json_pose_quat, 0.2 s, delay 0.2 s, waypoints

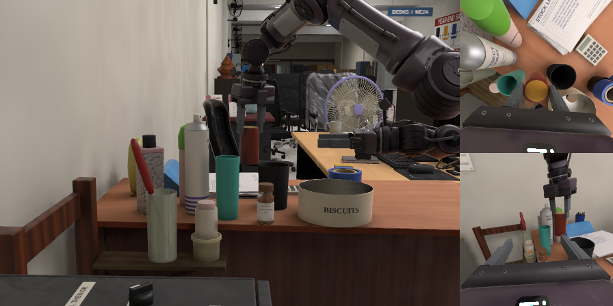R 371 395 222, 18 98 -4, 98 -18 -1, 100. L 507 571 234, 12 8 -99, 53 -85 0, 51. Camera -813 597 376, 99 2 -16, 2 -100 1
{"right": {"position": [0.371, 0.395, 0.222], "rotation": [0.447, -0.553, -0.460, -0.531], "gripper": 0.100}, "left": {"position": [0.507, 0.571, 0.234], "rotation": [0.021, -0.959, -0.273, -0.070], "gripper": 0.051}}

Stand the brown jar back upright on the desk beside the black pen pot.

{"right": {"rotation": [0.446, -0.550, -0.464, -0.533]}, "left": {"position": [0.541, 0.596, 0.201], "rotation": [0.028, -0.935, -0.347, -0.070], "gripper": 0.041}}
